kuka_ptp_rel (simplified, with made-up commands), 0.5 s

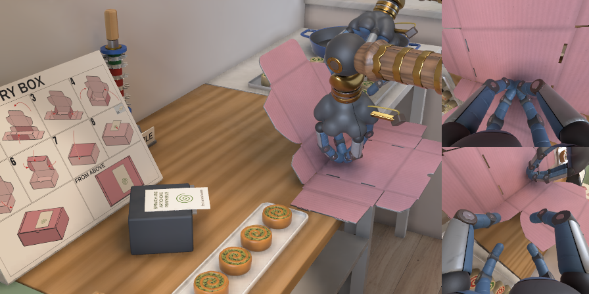R joints 11 8 11 84 38 -95 -37, 618 -253 118, 18 61 -77, 92 17 35, 90, tips 0 -55 179, 55 0 179, 0 55 179, -54 0 179. L joints -41 3 22 83 19 -75 -29, 545 -28 26, 7 -38 -92, -70 64 -31, 0, tips 0 8 178, 12 -3 179, -2 -11 179, -13 0 180. Torso joints 625. Base. Camera 158 1192 647, 45 -78 -43, -87 -50 -1

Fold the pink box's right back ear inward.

R: PTP_REL {A1 -2.44, A2 2.14, A3 -3.67, A4 -3.10, A5 -15.91, A6 -3.77, A7 11.64}
R: GRIP(89.7)
L: PTP_REL {A1 0.27, A2 0.49, A3 0.00, A4 -2.26, A5 0.03, A6 1.53, A7 -0.83}
L: SET_thumb({thumb_x 0.0, thumb_y -9.9, thumb_z -5.9})
L: SET_index({index_x -16.5, index_y 0.7, index_z -10.2})
L: SET_middle({middle_x 0.3, middle_y 15.3, middle_z -10.0})
L: SET_ring({ring_x 16.1, ring_y 0.1, ring_z -9.0})
